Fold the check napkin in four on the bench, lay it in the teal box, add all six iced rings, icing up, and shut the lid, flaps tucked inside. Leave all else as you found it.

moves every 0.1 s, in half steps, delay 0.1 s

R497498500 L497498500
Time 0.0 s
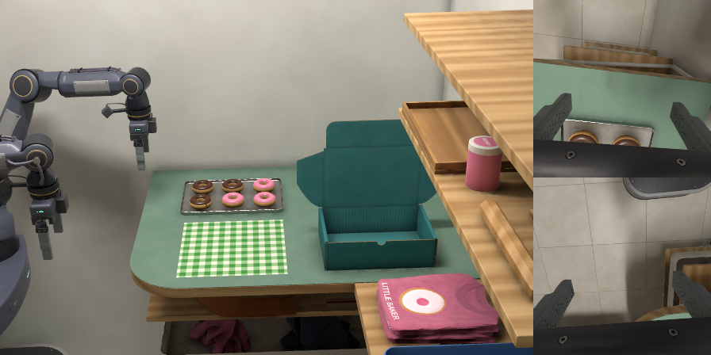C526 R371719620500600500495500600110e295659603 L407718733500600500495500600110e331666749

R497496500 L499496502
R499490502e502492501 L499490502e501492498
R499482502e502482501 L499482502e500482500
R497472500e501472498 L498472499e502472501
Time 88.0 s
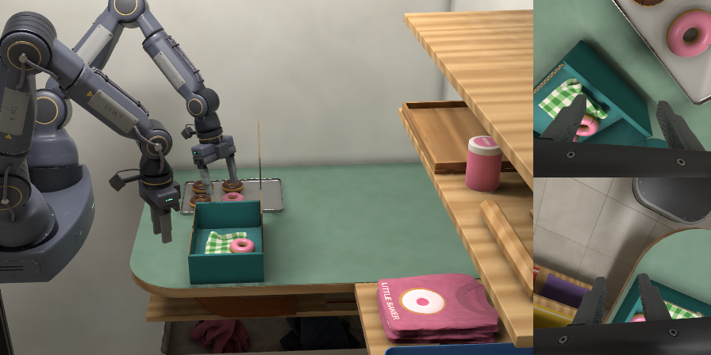C526 R437706604500600500449500586035e387590585 L465722696517597483571500571078e408608730

L521506602500506500500
L532510601500508500500
L531520597
L522528600500504500500
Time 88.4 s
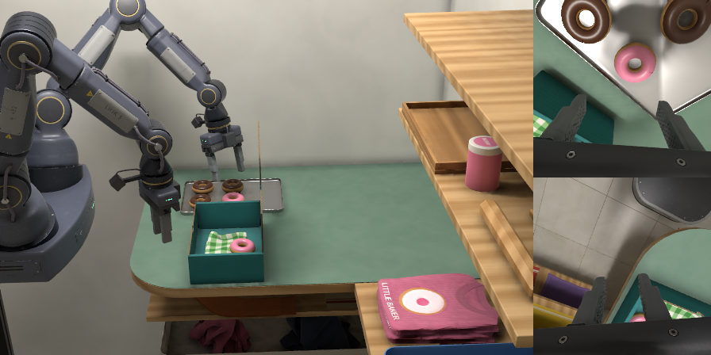C526 R437706604500600500449500586035e387590585 L470724717516597482574500567078e405613744

L504536598
L489542593
L485534571
L490522546
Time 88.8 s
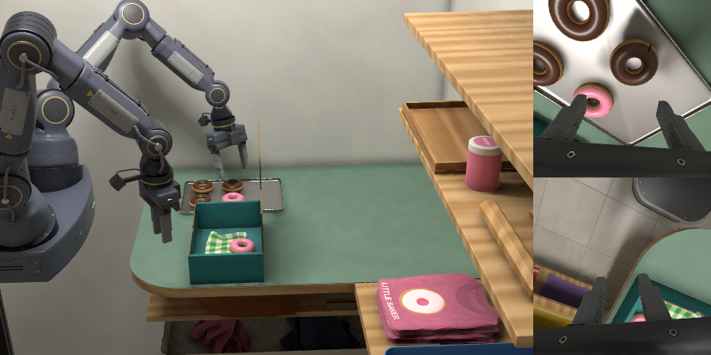C526 R437706604500600500449500586035e387590585 L470732737516597481575500566078e404621754

L495508522
hold
hold
hold
hold
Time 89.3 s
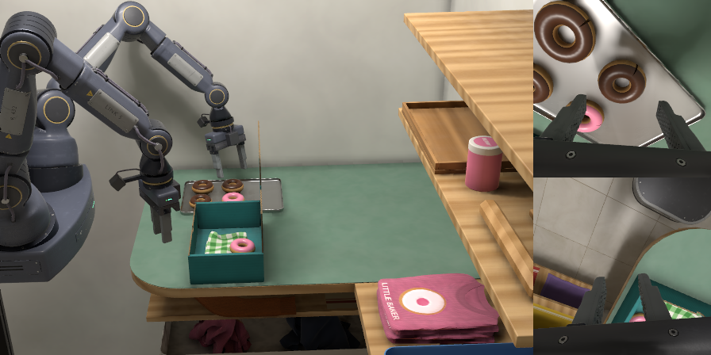C526 R437706604500600500449500586035e387590585 L470734742516597482575500566078e402624757

hold
L498498496
hold
hold
hold
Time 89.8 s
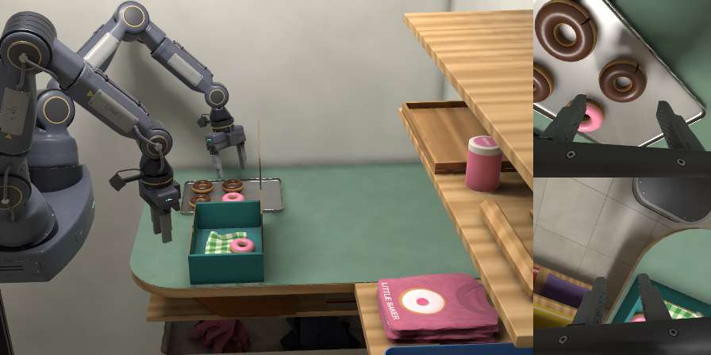C526 R437706604500600500449500586035e387590585 L470734741516597482575500566078e403624757

L497518500
L497536500500502500497
L497546500
L498542499
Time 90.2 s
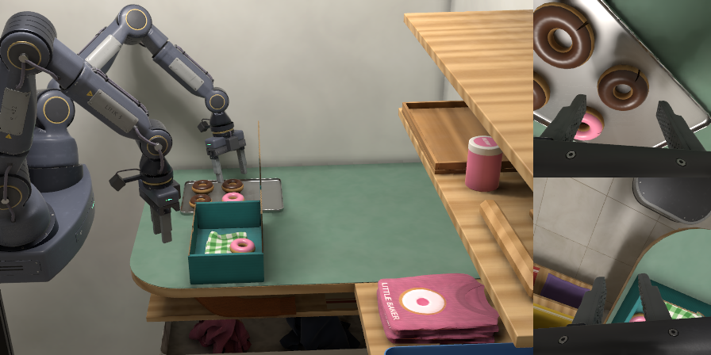C526 R437706604500600500449500586035e387590585 L470739741516597481576500565077e404626757

L497536497500498500497
L497528497
L498514499501500498497
hold
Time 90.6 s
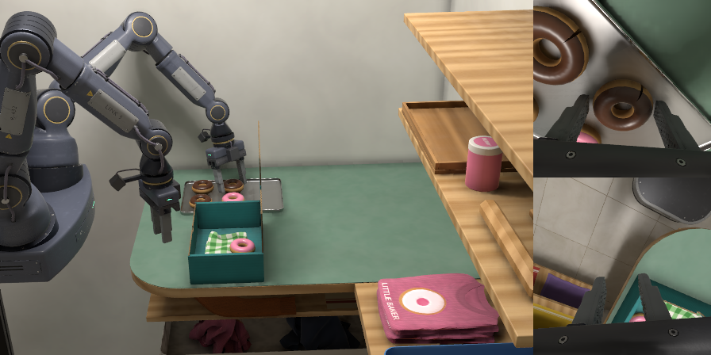C526 R437706604500600500449500586035e387590585 L469746741516597481575500566069e407631758

hold
L497496500500500500497
hold
L498498499500500500497
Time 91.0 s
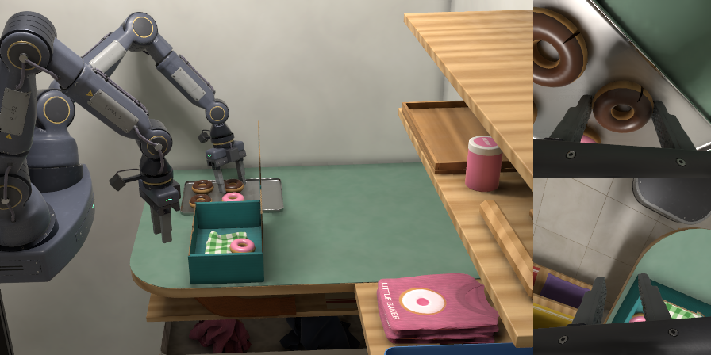C526 R437706604500600500449500586035e387590585 L469747741516597482575500566066e407632758

hold
L498498499500500500497
hold
L498494499
L498472499
